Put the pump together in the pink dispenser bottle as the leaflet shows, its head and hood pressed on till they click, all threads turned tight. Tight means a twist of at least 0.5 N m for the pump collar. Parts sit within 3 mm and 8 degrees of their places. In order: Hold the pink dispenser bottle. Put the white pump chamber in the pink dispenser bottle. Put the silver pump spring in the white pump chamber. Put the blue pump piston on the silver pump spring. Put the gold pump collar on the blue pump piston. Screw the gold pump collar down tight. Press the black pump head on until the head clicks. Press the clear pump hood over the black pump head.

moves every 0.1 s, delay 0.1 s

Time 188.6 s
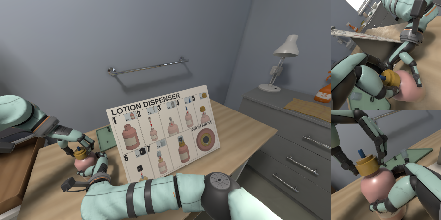C532 R425599320412536531533499594059t513504604i517576605m503576605e528574280 L424583320500600500402500481033t513484604i518438605m503439605e372531252

L501498499500498500500t500501500i500499500m500499500
L501498499500496500500t500501500
L501498499501491500500t500501500i500498500m500498500
L501498499501484500500t500502500i500498500m500497500
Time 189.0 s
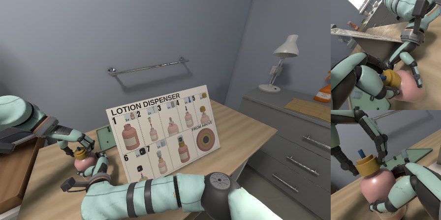C532 R425599319412536531533499594059t513504604i517576605m503576605e528574280 L424583320500600500403500476036t514486605i518437605m503438605e372530251

L501498499500468501500t500505500i500494500m500494500
L501498499499454501500t500506500i499494500m500494500
L501498498500449500500t499504500
L501498498501448500500
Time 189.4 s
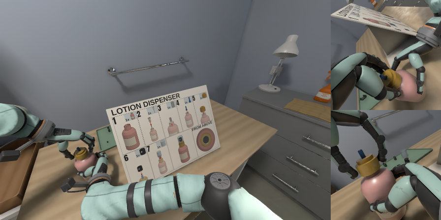C532 R425599319412536531533499594059t513504604i517576605m503576605e528574280 L424583320499600499429498430047t514491605i518431606m503432605e370529242

L502499498501448500500i500499500
L501498499501447500500
L501497500501445501500
L501498500501445501500t500498500i500502500m500502501e509506543
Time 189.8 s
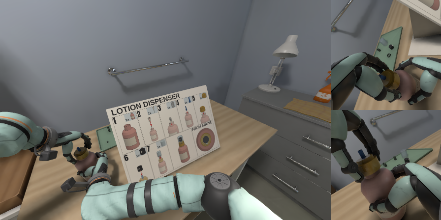C532 R425599320412536531533499594059t513504604i517576605m503576605e528574280 L424584320501600499501499400049t513492605i518430606m503431605e371529248

L501498500501446501500t500492500i500507500m500508501
L501497500501448502500t500495500i500506500m500505500
L501498500500465502500t500495499i500503499m500502499e518497535
L501498500500485502500t500499500i500502500m500502500
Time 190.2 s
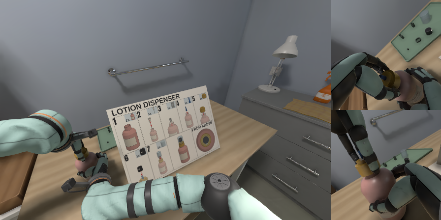C532 R425599320412536531533499594059t513504604i517576605m503576605e528574280 L424584320501600500571499429038t513487605i518435606m503436605e378530265

Lt500501500i500505500m500505500
L500498498500504501500t500501500i500504500m500505500
L501498498499521500500t500499500i500502500m500502500
L501499498499539500500t500493499i500502499
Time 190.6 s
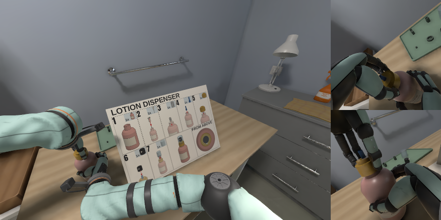C532 R425599319412536531533499594059t513504604i517576605m503576605e528574280 L424583320500600500571500429037t513488605i518438605m503439605e377529263

L501498498500547500500t501488499i500506499m500502499
L501498498501549500500t501486497i500508498m501504498
L501498499501549499500t500488498i500509498
L501498500500549499500t500487497i500510498m501506498
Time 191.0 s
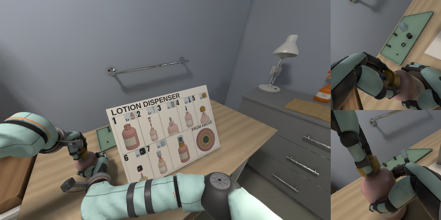C532 R425599319412536531533499594059t513504604i517576605m503576605e528574280 L424584320499600499508499400033t513484604i518438605m503439605e371529246

L501498500500549499500t500487498m500506499
L500498499501549499500
L500498499501548499500
L500497500500548499500
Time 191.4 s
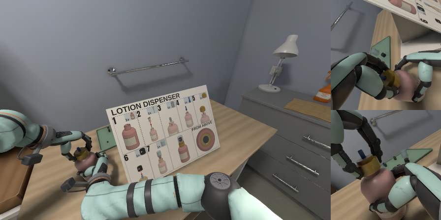C532 R425599319412536531533499594059t513504604i517576605m503576605e528574280 L424584320499600500439499421033t513485604i518439605m503439605e370529242

L501498500500548499500
L501498500500546499500
L501497499500531499500
hold
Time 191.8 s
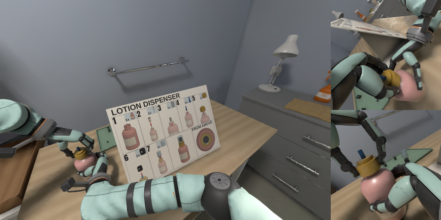C532 R425599320412536531533499594059t513504604i517576605m503576605e528574280 L424584320500600501403500477033t514485604i518439605m503440605e372531251

L501498499
hold
Lt499489498i499507499m501504499
Lt499496500i500503500m500501500
Lt500501500i500499500m500499500
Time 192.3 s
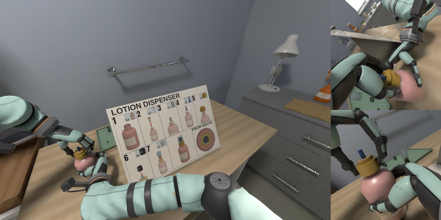C532 R425599320412536531533499594059t513504604i517576605m503576605e528574280 L424584320500600500402500481033t514485604i518438605m503439605e372531252

L501498499500498500500t500501500i500499500
L501498499500496500500t500502500i500498500m500498500
L501498499500492500500t500502500i500498500m500497500
L501498499500485500500t499505500i500495500m500494500
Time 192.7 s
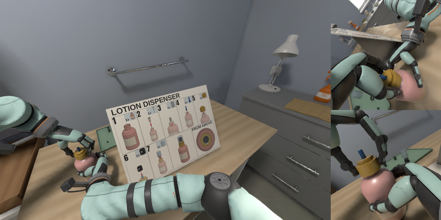C532 R425599319412536531533499594059t513504604i517576605m503576605e528574280 L424583320500600500403500474038t514487605i519436605m503437605e372530251

L500498499500470501500t499506500i500494500m500493500
L500498498500455501500t499504500i499495500m500494500
L501498498500449500500t499501500
L502498498500449500500
